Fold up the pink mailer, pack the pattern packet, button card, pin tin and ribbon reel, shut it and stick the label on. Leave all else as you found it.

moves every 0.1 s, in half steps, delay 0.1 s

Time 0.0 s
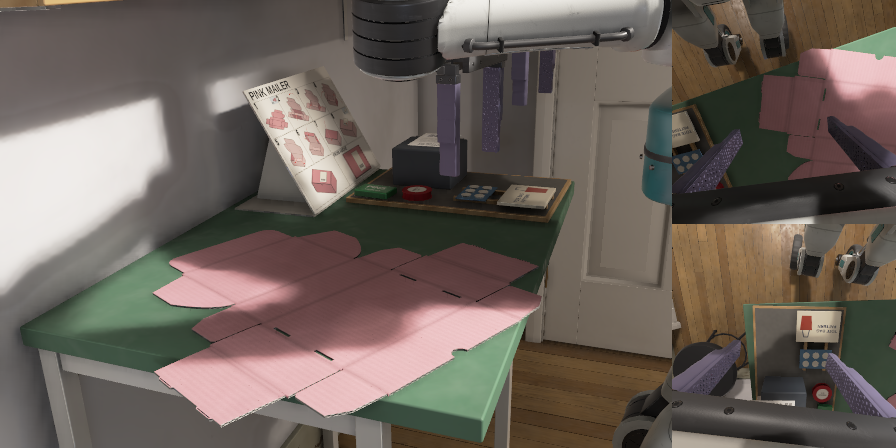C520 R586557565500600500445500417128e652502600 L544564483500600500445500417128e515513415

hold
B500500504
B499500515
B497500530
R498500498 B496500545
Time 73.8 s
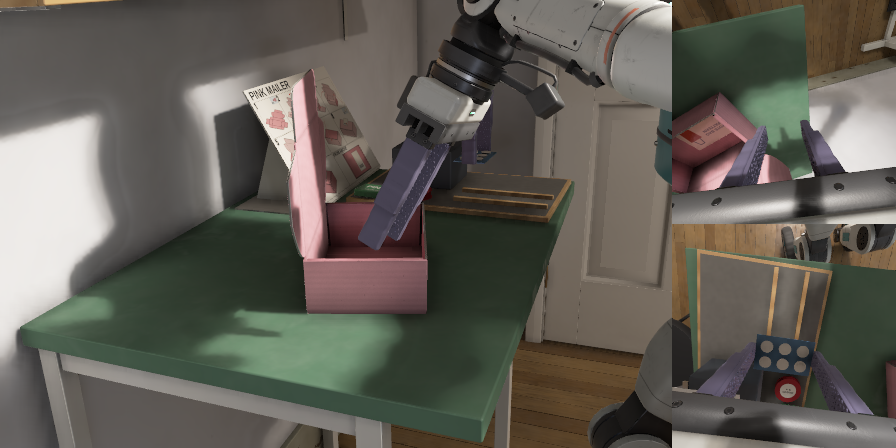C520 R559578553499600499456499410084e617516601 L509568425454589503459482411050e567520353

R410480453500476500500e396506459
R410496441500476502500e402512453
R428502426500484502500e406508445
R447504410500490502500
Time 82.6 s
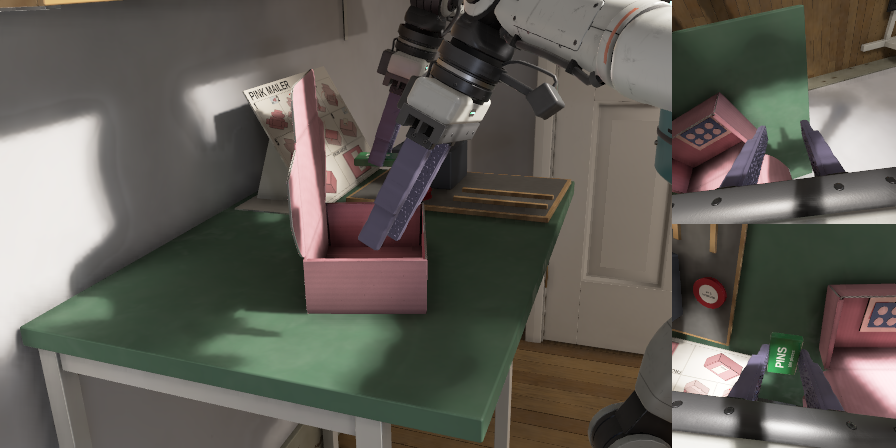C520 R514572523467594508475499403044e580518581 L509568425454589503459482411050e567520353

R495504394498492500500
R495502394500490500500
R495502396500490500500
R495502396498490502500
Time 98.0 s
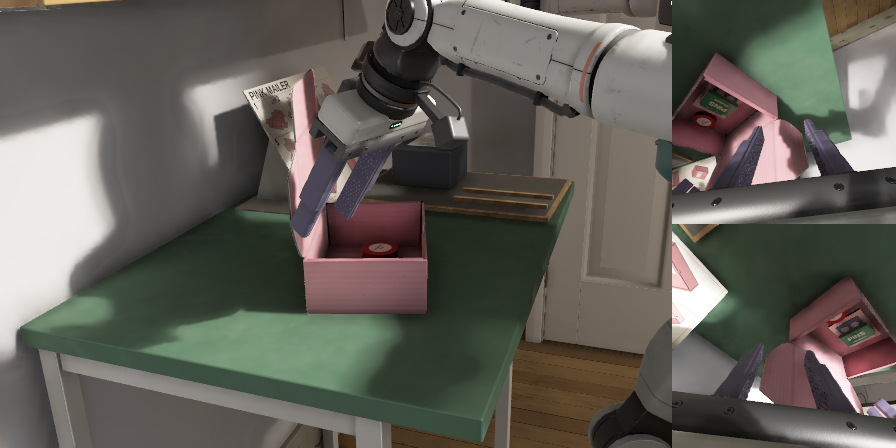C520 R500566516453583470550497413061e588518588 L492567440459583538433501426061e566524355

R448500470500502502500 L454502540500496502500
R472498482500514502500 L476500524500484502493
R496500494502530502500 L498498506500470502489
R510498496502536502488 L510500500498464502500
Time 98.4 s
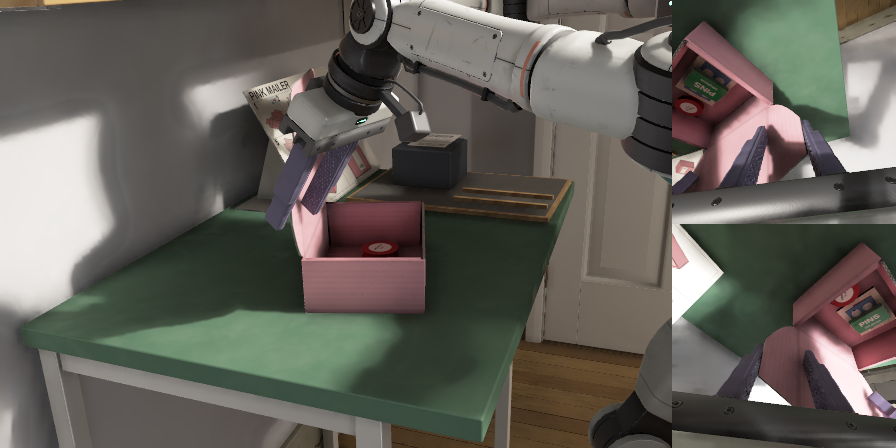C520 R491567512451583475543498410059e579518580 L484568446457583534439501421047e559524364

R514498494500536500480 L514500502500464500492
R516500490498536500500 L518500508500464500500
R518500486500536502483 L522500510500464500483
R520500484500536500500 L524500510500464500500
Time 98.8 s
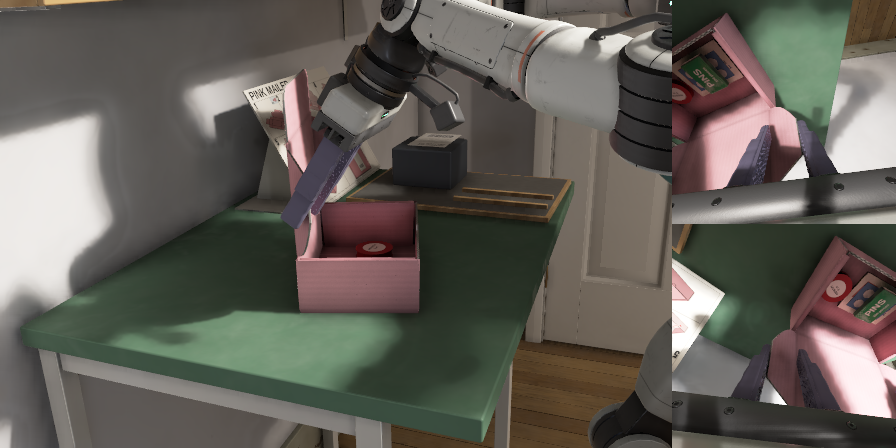C520 R494567511445583490516499401029e577517578 L487567446448583520464500407030e557524367

R522502484500534500483 L526502512500464500483
R522500480500528500500 L526500516500470500500
R520500492502526500500 L520502504496476500495
R514500488 L516502506496484500500
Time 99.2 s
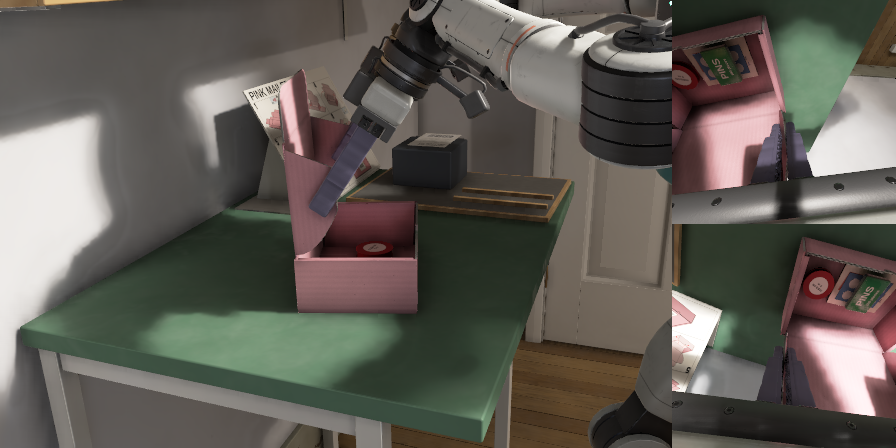C520 R499567506444583501495498400006e572517572 L493567451445583510484501401004e554524373

R508500490 L512502506
R504500494 L508502506
R504500496
hold
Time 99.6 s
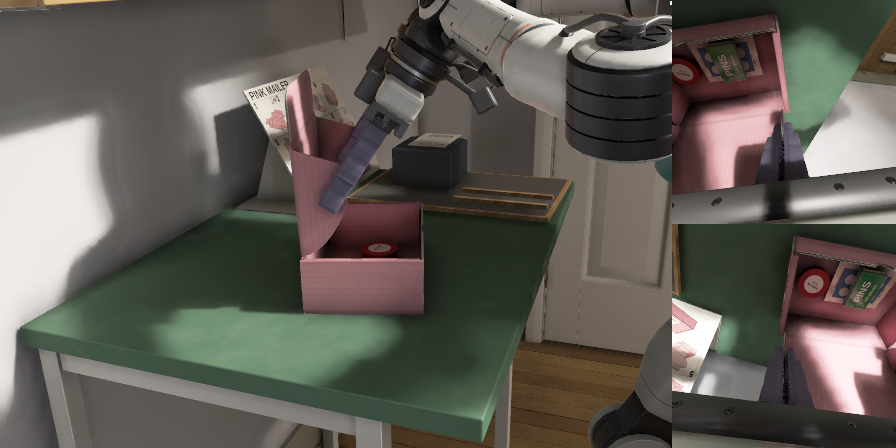C520 R500567504444583504491499400003e570517569 L495567452444583505490500401002e552524377

R502500498500502502495 L502502500500500500500
R508504498502502514500 L508506500500500512500
R514510498502500528500 L516512498502500526500
R518512498502500534500 L520514498502500532500
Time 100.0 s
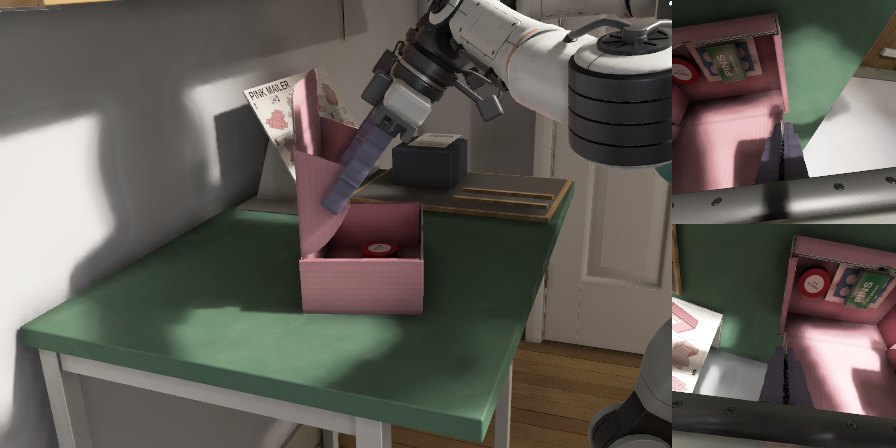C520 R501567504438578506490500401003e570518569 L496568452439579506490499401002e553525376

R518512498502500532500 L518514498502500532500
R516514498502500532500 L516516498502500532500
R516514494502498532500e508526504 L516516502504502532500e506500492
R516512486500498526500e488472490 L518512514504504526500e478432510
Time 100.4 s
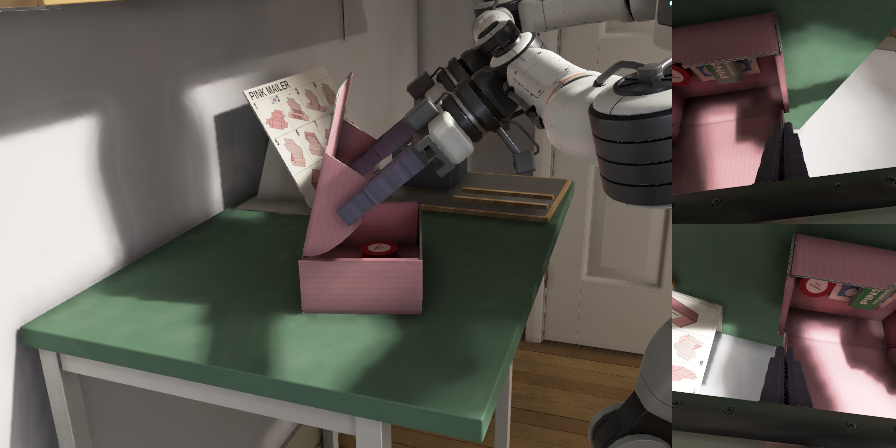C520 R505570503420560508490500401002e573524572 L500571451421560508490500400002e556531371

R512510490498498518500e468408474 L512510508502502518500e462374534
R510510484498494514500e458376448 L512510512502502512500e462360562
R508510488500494512500e460370424 L508510506500502512500e469360588
R504504498500496508500e474398432 L502504498500504510500e488392576
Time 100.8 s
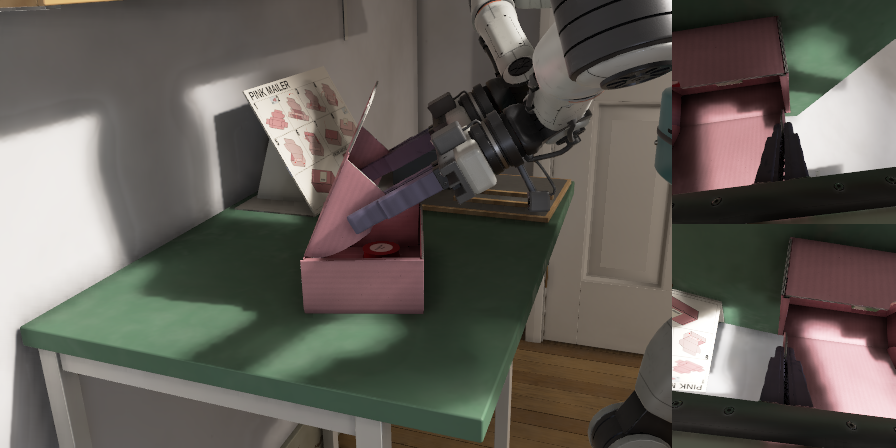C520 R507572503412546510489499401002e567510565 L502573452412547508491500400003e550511378

R500500500500496502500 L498500496
hold
hold
R500500500498500500514
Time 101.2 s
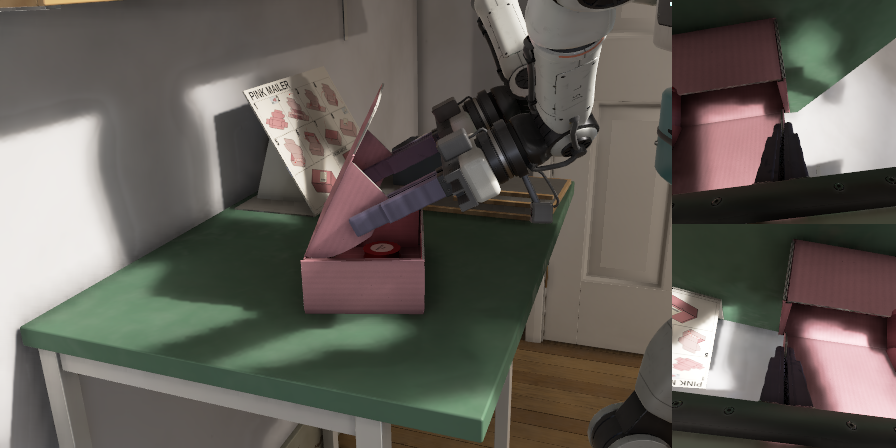C520 R508573503411544509490500400002e564497557 L502573451411545509489500401002e549497387

hold
hold
hold
R500500498
hold
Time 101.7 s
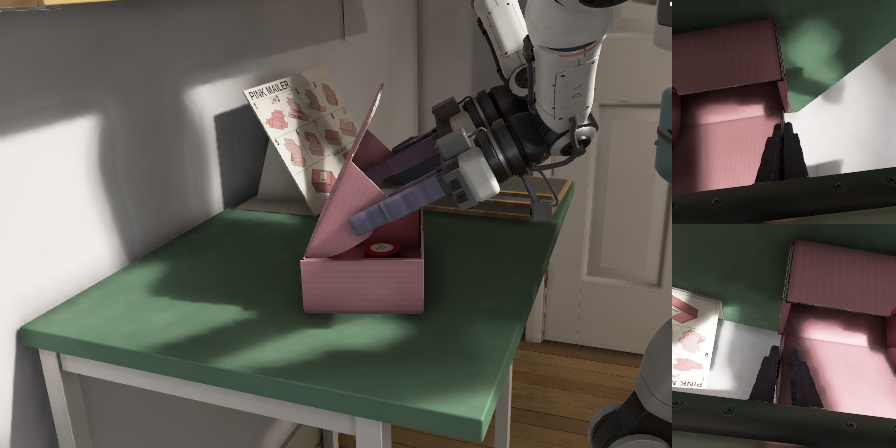C520 R508573503411544509490499400016e564497557 L502573451411545510489500401002e549497387

hold
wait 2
R528500498498500492500
R572500492498500480500
R594494493496500474500e512470510
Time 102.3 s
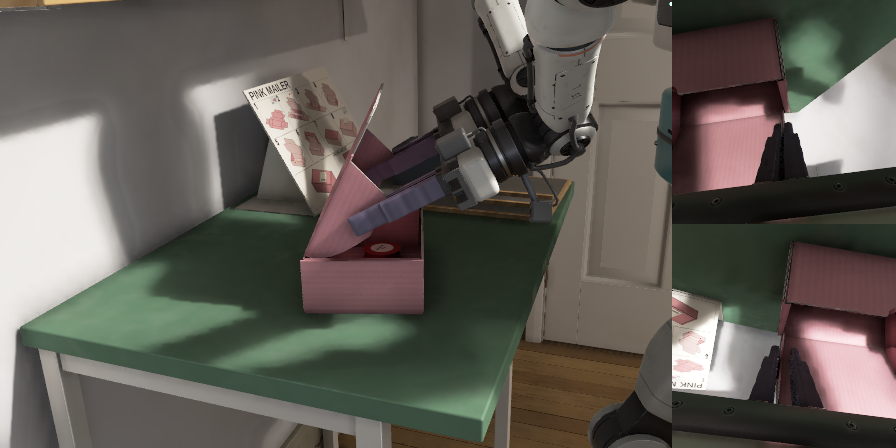C520 R510573503412546508490499400016e564496557 L502573451411545510489500401002e549497387

R590488499494504472504e516466514 L500500500498498500500
R566482508488514478500
R534476516482522486508
R512472522478528490500
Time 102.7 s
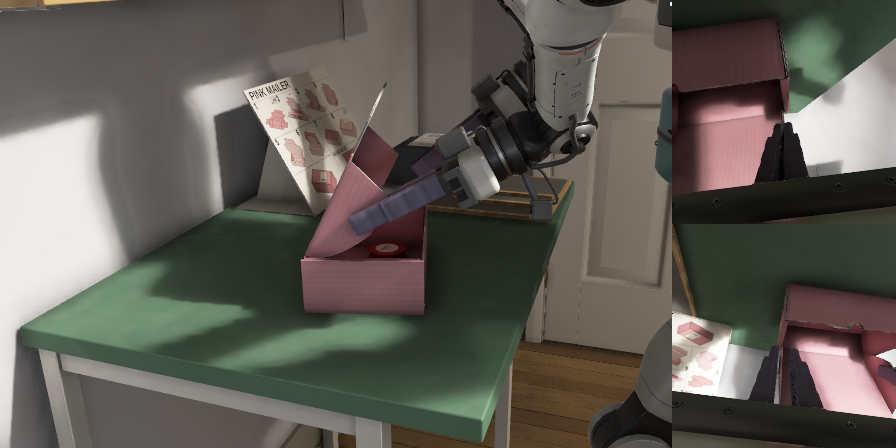C520 R528570502422562508486495401016e567491560 L502573451412546509489500401002e549497387

R504468526478530492512
R502466526478530492500
R502466526478530492503
R498466522478528492500
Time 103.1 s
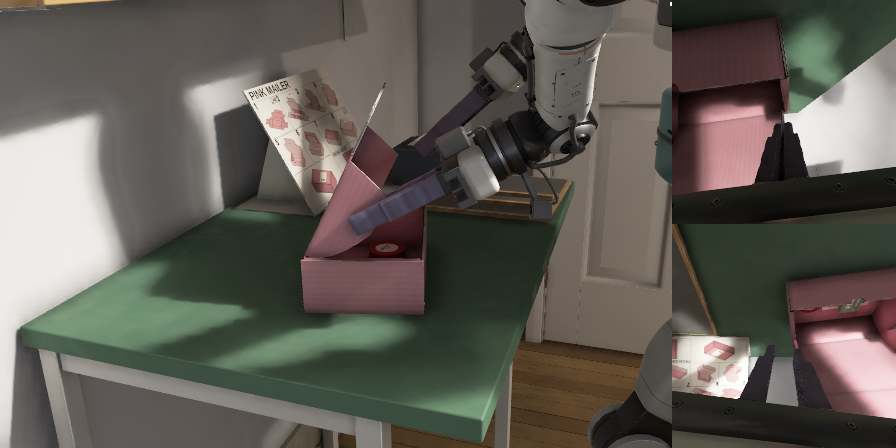C520 R530564508429569513464481409028e573488568 L502573451412546510489500401002e549497387

R494466518480528492504
R488464512480530492500
R482464506478530492503
R480464500478528492500
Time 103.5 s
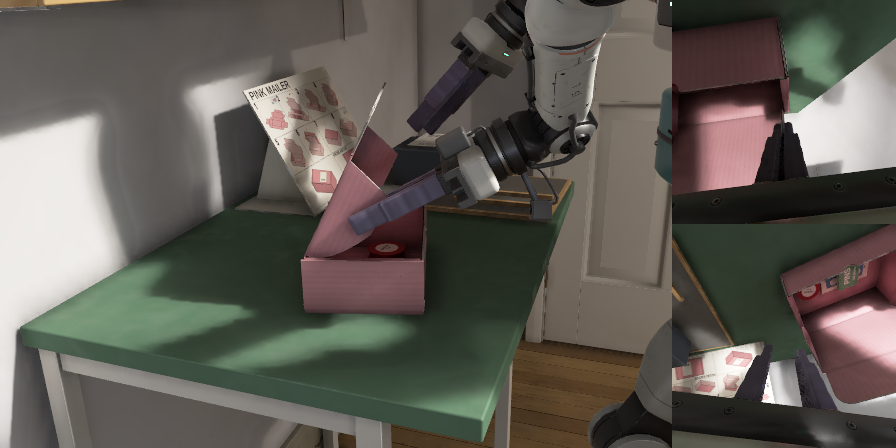C520 R529556511437576517444470423035e577486573 L502573451412546509489500401002e549497387

R478464498478528494504
R476462498478528494500
R476464498478530492503e502484494
R474466498480530492500
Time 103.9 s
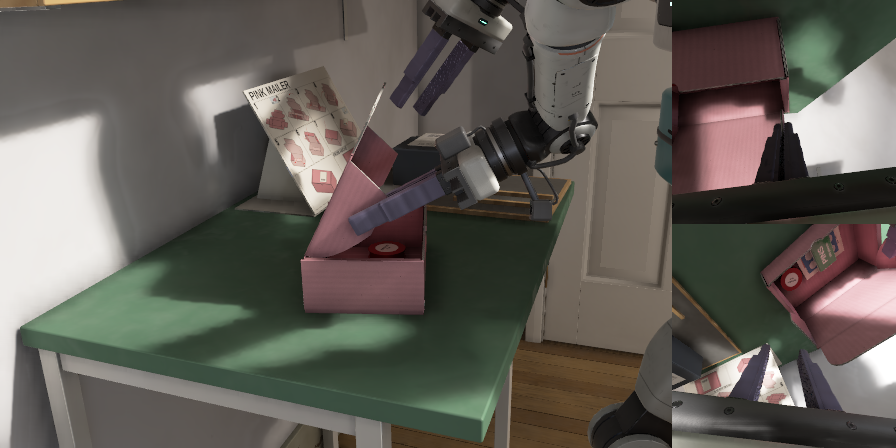C520 R524548511445582516427462443042e579484573 L502573451412546510489500401002e549497387

R474468496480528494500
R470474496478528494500
R466480494478528494500
R464486492478528492500
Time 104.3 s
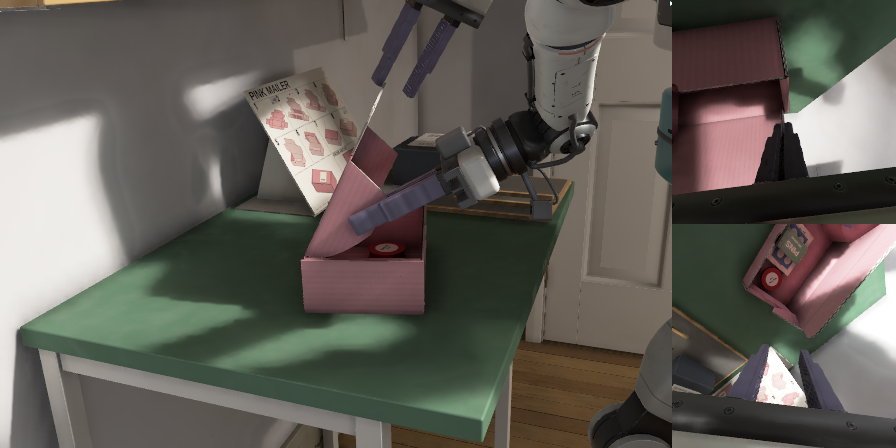C520 R518541511453587513415459467045e578482571 L502573451412546509489500401002e549497387

R460490492478528492500
R458494490478530494500
R460496488480528494500
R466496472482524494500
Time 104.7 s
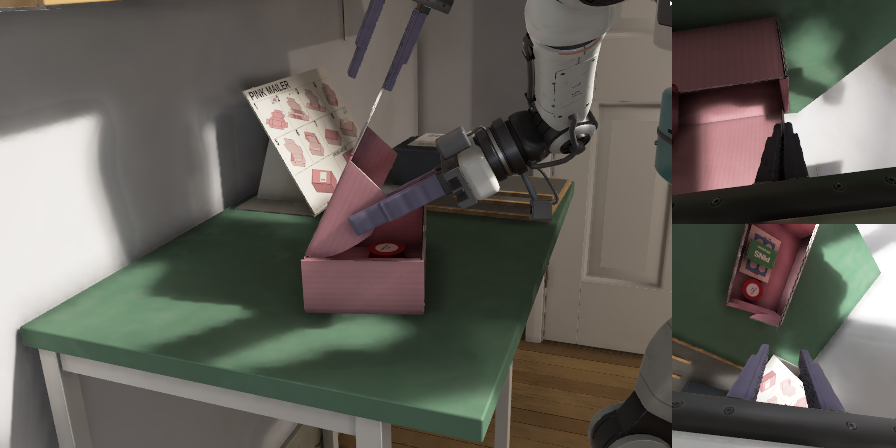C520 R510538509461592508408462494045e574483567 L502573451412546509489500401002e549497387

R472496448486518496500
R480498422492510500500
R491502404
R496502424
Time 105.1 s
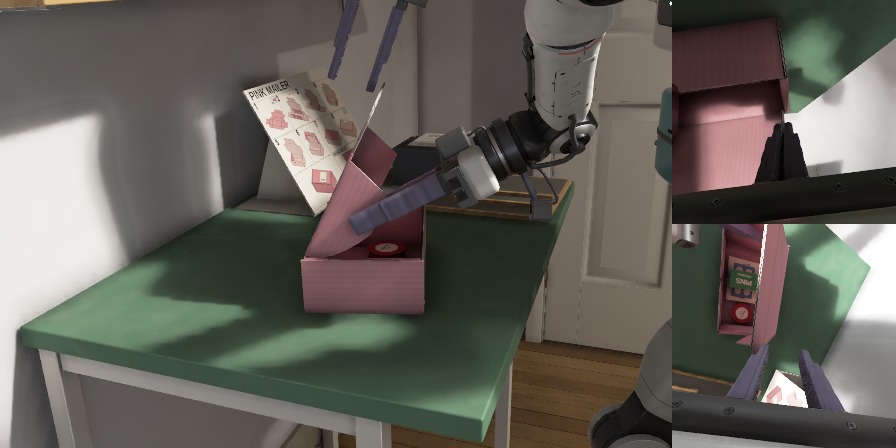C520 R504538498466594503407465511045e568484557 L502573451412546509489500401002e549497387

R498502464
hold
R500500502
hold
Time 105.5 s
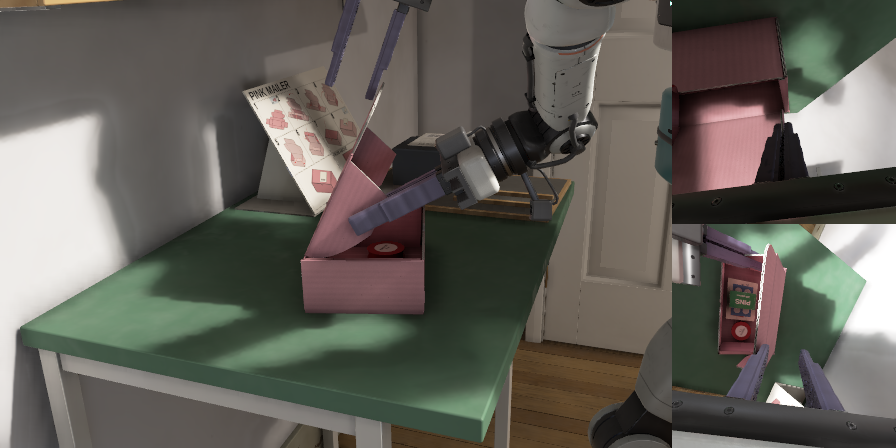C520 R503538488465594504407465511045e565483549 L502573451411546509489500401002e549497387

hold
R512504500500502500500
R524510500
R528514500
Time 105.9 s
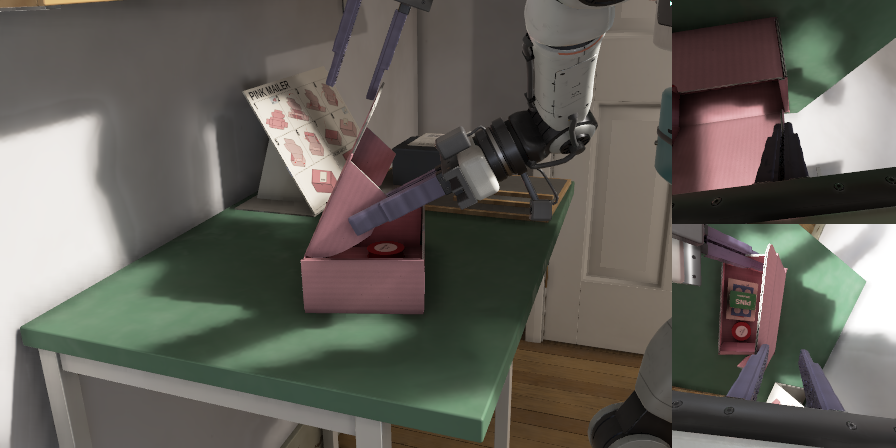C520 R504538488465594504407465511045e565483550 L502573451411546509489500401002e549497387

R528520498 L498502498
R524528498
R522536498e500504506
R516538500
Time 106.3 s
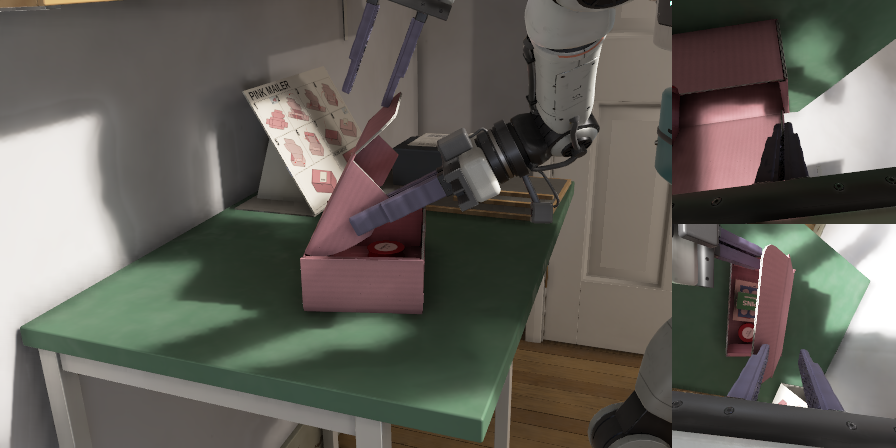C520 R509541487464593504408464512044e566484552 L503573452411545510489500401003e549497387

R512538500
R506540500
R502538502 L498498498498498500513
R500526502
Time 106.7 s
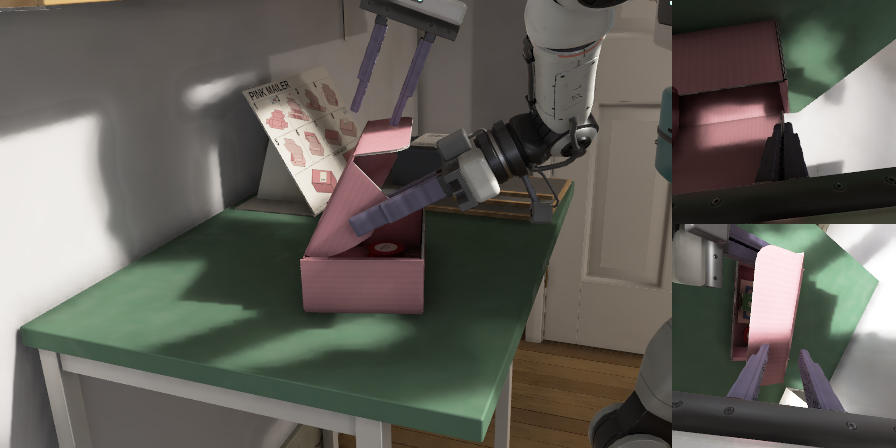C520 R511548487464593503407464512045e566485553 L502574451411545510489500401002e549497387

hold
hold
hold
hold
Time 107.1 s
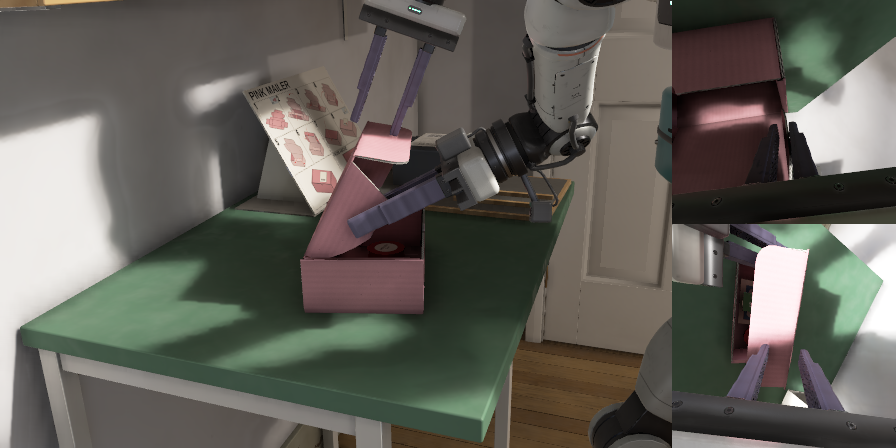C520 R511551487464593503407464512045e565487553 L502573451411545509489499401016e549497387

hold
hold
L506500500
L542500496500500496500
L576500490500500492494
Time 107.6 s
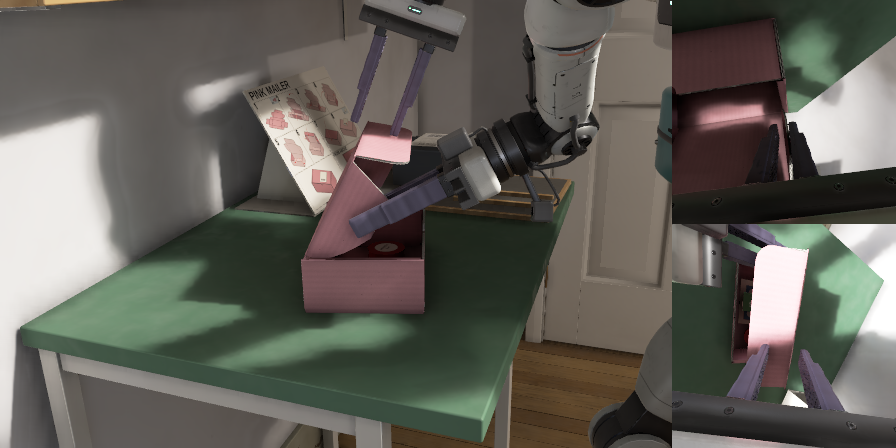C520 R511551487465594503407465512045e565487553 L504573451411545509490499401016e549497387

L576498486498500480500
L554498480498500470492
L518494472504502466500
L488492464512504466500
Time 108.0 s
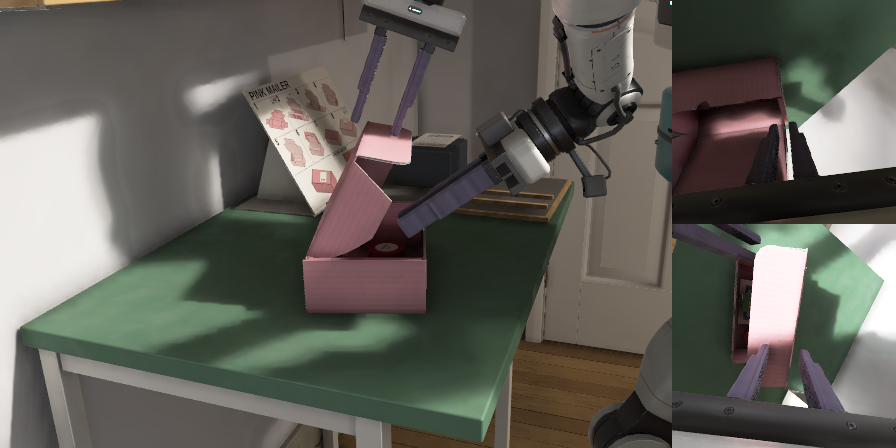C520 R511551487465594503407465512045e565487553 L518573447420560509489500401010e551493383

L468490460514504466495e567480382
L460490462514504466500e565496400
L452492474514504466500
L444494488514504466500e522496474
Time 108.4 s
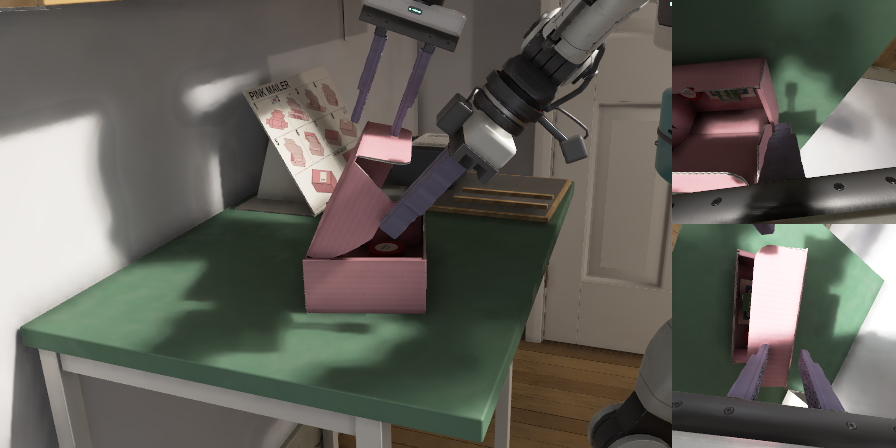C520 R511551487465594504407465512045e565487553 L511571439438576518488513402000e563489361

L436500504512504466500e494506504
R500506500 L432508516510502464500e470514532
L432510524508502464500e458516550
L432510524508502466500
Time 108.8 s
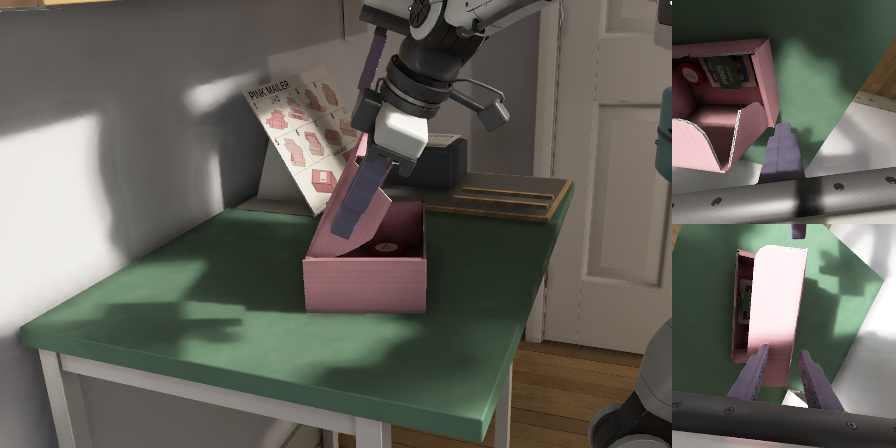C520 R511551487465593504407464512045e565487553 L496571440460588526492525403000e563489361

L434510524510502468500
L438510528510502468500
L454512548508502474500
L474516572504500480500
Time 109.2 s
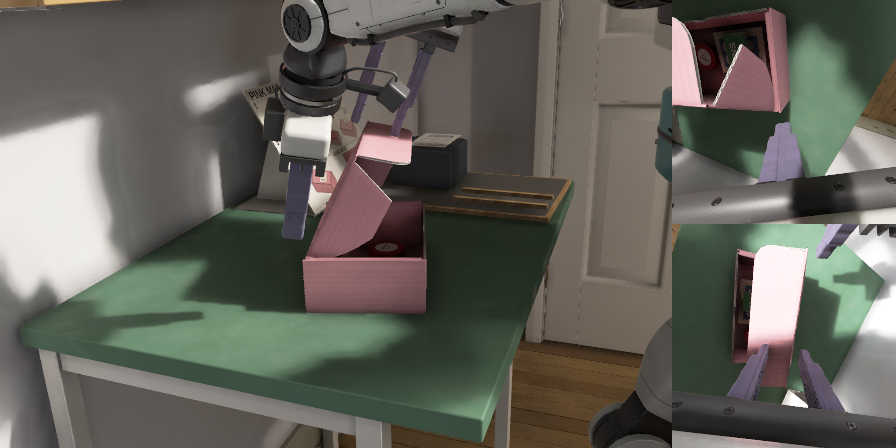C520 R511551487465593504407465512045e565487553 L483573447484593533497533406000e553497376

L491518588502500486500
L501518598500500490500
L507520600500500492500
L509522600500500492500
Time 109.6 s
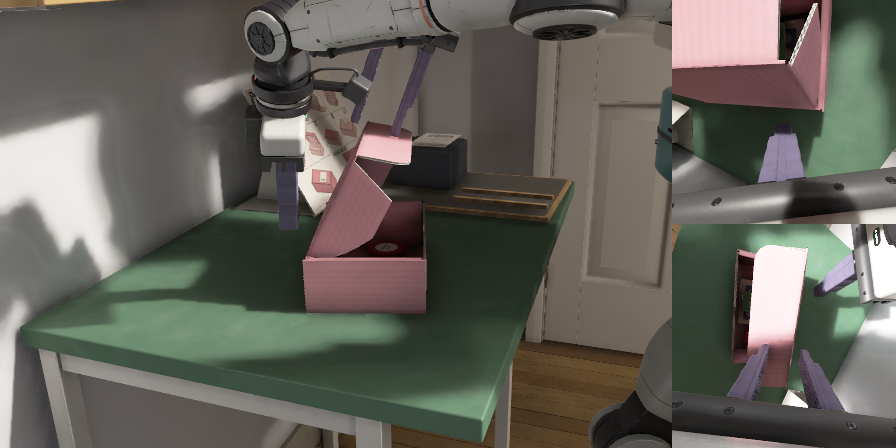C520 R511551487465594504407465512045e565487553 L482577467495594534500534406000e546504397

L511530586500500494500
L518540568500500496500
L514538538
L508526514
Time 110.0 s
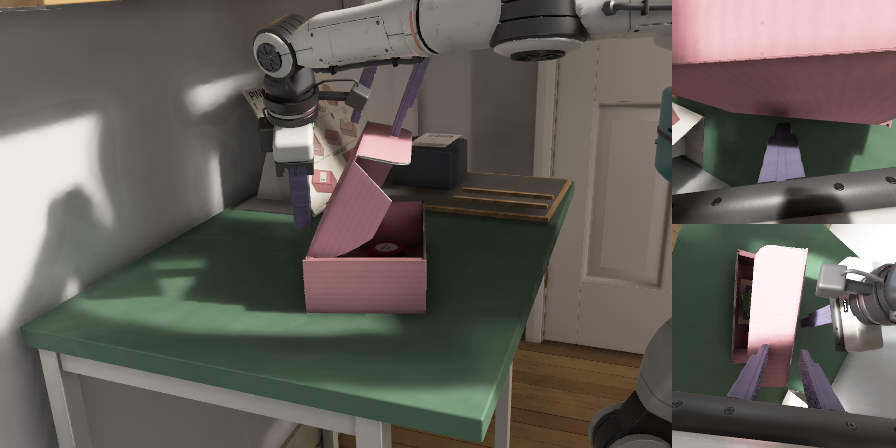C520 R511551487465594504407465512045e565487553 L486585484500594534501534406000e546511417

L504514504
hold
hold
hold
L498498500500500498500
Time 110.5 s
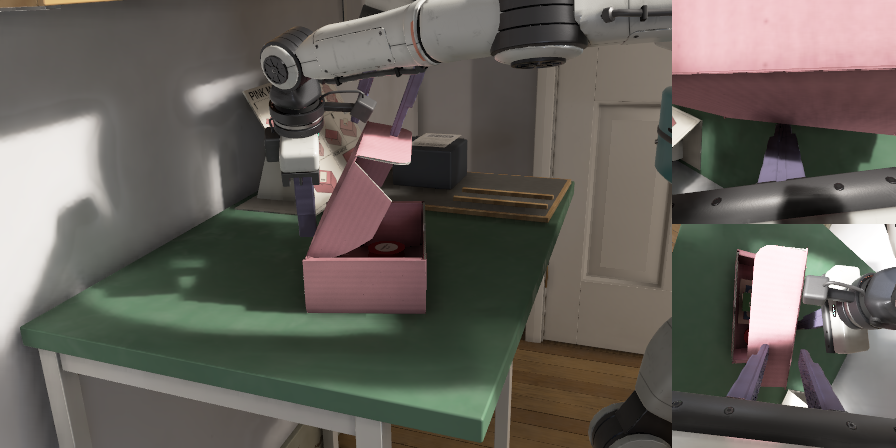C520 R511551487465594504407465512045e565487553 L486587485500594534502534406000e546512417

R500506500
R504516500
R506530500 L500502498
R510540500
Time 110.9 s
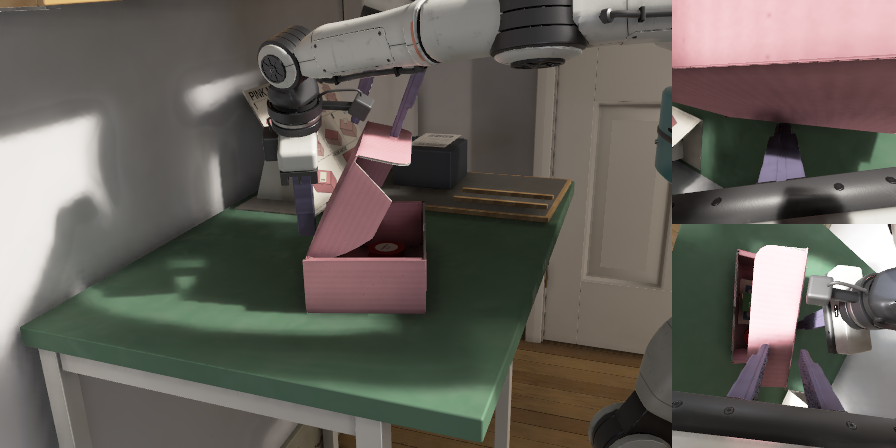C520 R511552487465593504407464512045e565487554 L486587485500594534502534406000e547513419

R514544498
R512544500
R512550500
R508548500
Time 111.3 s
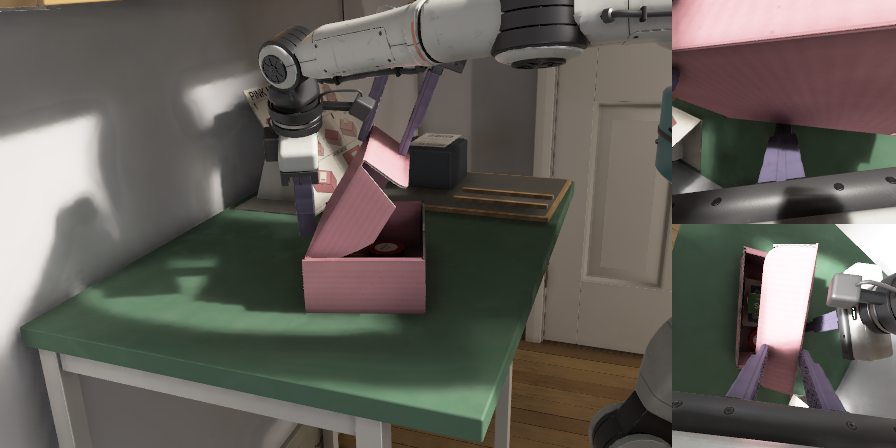C520 R514558487464593504407464511046e565490554 L486587485500594534502534406000e546513418

R510544500
R508542500
R506544500
R504544502
